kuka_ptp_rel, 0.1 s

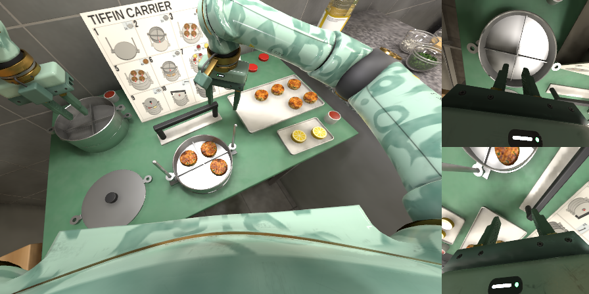R joints 89 16 -72 97 130 -134 -32, 475 -36 109, -1 0 -100, 36 93 0, 66. L joints 120 70 -109 107 129 -106 91, 464 378 115, 0 0 -100, 37 -93 0, 29. Torso joints 270. Base. Camera 158 -5 435, 46 -4 -89, -8 -100 0

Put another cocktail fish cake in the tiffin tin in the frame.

R: PTP_REL {A1 -1.07, A2 1.06, A3 1.48, A4 -2.55, A5 -1.38, A6 -0.50, A7 -3.90}
L: PTP_REL {A1 -0.01, A2 -0.02, A3 0.00, A4 -0.05, A5 0.00, A6 0.01, A7 -0.03}
